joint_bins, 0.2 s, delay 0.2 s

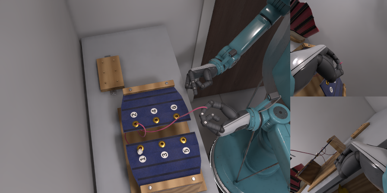R joints -23 27 -18 99 7 28 96, 351 -157 813, 45 89 0, 89 -45 1, 0, tips 21 44 80, 18 47 124, 6 44 74. L joints 40 23 -95 116 112 86 6, 412 -11 982, 68 -71 17, -73 -69 0, 0, tips 17 -40 106, 20 -48 107, 7 -45 62. Torso joints 303. Base. Camera 636 326 1674, -11 -51 -85, -97 25 -3

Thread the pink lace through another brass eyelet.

128 128 128 128 128 128 128 0 128 128 128 128 128 128 128 128 128 141 120 138 138 145 127 113 0 128 128 128 128 128 128 128 128 128 128 128 128 128
